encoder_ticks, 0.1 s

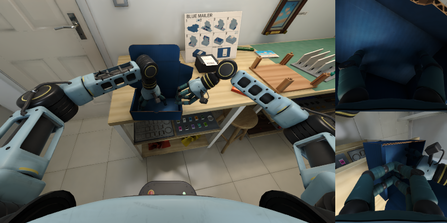R joints 61 45 -58 100 103 -70 -45, 481 -53 882, 0 72 -70, -2 70 72, 0, tips 19 1 128, 19 9 132, -19 5 130, -19 -2 124. L joints 82 25 -83 85 82 -93 -3, 504 76 815, 0 0 -100, -45 89 0, 112, tips 19 64 131, 19 -64 131, -19 -64 131, -19 64 132. Torso joints 572. Base. Head 0 53. Camera 123 -1 1264, 60 0 -80, 0 -100 0
2745,2556,1390,3190,3216,1253,1536,0,19,1,128,19,9,132,-19,5,130,-19,-2,124,2975,2330,1101,3020,2979,995,2009,112,19,64,131,19,-64,131,-19,-64,131,-19,64,132,572,0,0,2048,2048,2650

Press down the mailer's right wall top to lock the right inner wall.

2777,2553,1403,3195,3231,1220,1568,0,19,21,114,19,-32,100,-19,-31,102,-19,18,112,2972,2323,1094,3011,2977,992,2007,97,19,61,133,19,-59,133,-19,-60,133,-19,62,133,571,0,0,2048,2048,2650
